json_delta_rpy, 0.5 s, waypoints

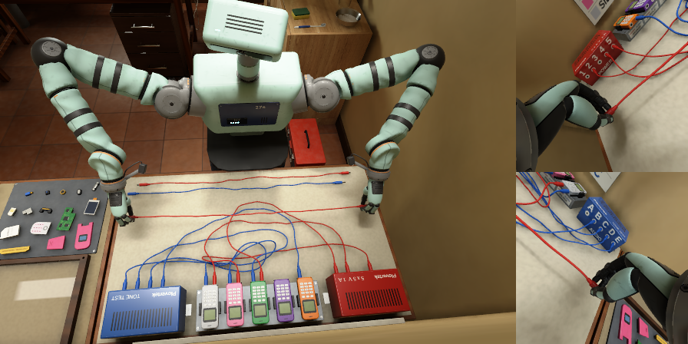R 381 -382 79, 0 0 -100, 100 -1 0, 5, tips 12 29 105, 20 48 106, 4 46 105. L 393 357 78, 0 0 -100, -100 2 0, 5, tips 13 -30 104, 20 -48 106, 5 -48 105. Base. Camera 724 -48 892, -51 7 -86, 8 100 4

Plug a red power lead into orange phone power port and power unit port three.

{"right": {"position": {"x": 50.9, "y": 188.6, "z": 0.4}, "rotation": {"roll": 0.1, "pitch": 0.3, "yaw": 32.4}, "grip": 0.00, "thumb": {"thumb_x": 0.6, "thumb_y": 17.0, "thumb_z": -6.0}, "index": {"index_x": -1.5, "index_y": -7.4, "index_z": -2.6}, "middle": {"middle_x": 0.0, "middle_y": -8.6, "middle_z": -4.5}}, "left": {"position": {"x": 46.6, "y": -20.1, "z": 0.1}, "rotation": {"roll": -0.2, "pitch": 0.2, "yaw": -31.1}, "grip": 0.00, "thumb": {"thumb_x": 2.1, "thumb_y": -15.0, "thumb_z": -6.0}, "index": {"index_x": -1.4, "index_y": 7.8, "index_z": -2.9}, "middle": {"middle_x": -0.6, "middle_y": 6.6, "middle_z": -2.7}}, "base": {"forward": 0.1, "left": 0.0, "turn_left": 0.0}}
